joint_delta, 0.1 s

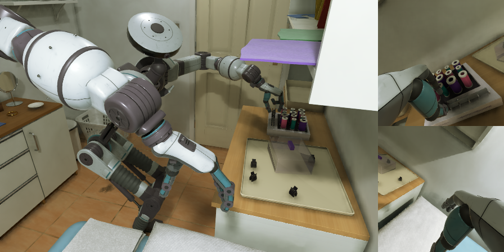R joints 66 138 -46 109 -36 39 153, 472 -684 290, 0 0 -100, 100 0 0, 119, tips 21 -14 152, 30 130 154, 6 130 155. L joints 120 72 -85 119 50 -60 58, 766 335 100, 19 -2 -98, -98 -2 -19, 17, tips 21 -32 153, 23 -84 155, 9 -53 91. Torso joints 279. Base. Camera 551 -1133 701, -18 87 -45, 98 20 0

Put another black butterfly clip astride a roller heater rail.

R500500501499501501500500 L544472491519540469487501t500500500i500500500m500499502 T499 B500500500
